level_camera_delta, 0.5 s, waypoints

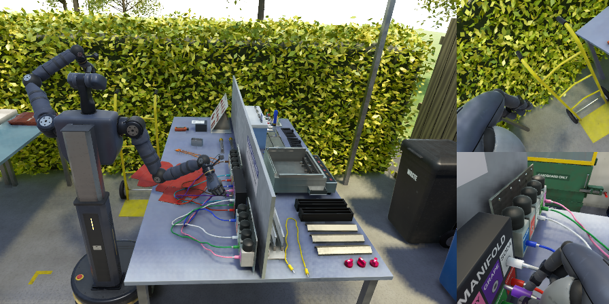R 17 954 1367, 56 83 1, 2 0 -100, 2, tips 17 34 125, 16 56 126, 7 45 62, -10 44 55, -22 42 50. L -888 493 1975, 0 100 0, 6 0 -100, 96, tips 15 12 123, 21 -106 124, 4 -106 125, -13 -107 122, -28 -104 102. Base. Camera 1081, 2 45 89, 100 -4 0

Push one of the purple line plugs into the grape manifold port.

R507500501500489500498t499516495i503483493m500500500r500500500l500500500 L500500500 B500500500
